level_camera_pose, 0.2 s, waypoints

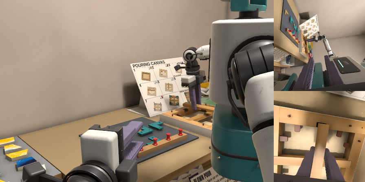R 286 388 1321, 14 99 8, 74 -16 65, 27. L -7 207 506, 32 0 95, -1 -100 0, 30. Base. Camera 458, 0 23 97, 100 2 0
R571597580514599508574484565027 L498552376532500595499400500030 B500500500

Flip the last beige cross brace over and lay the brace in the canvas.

R571600580514599508574484565000 L498552376532499595499400500030
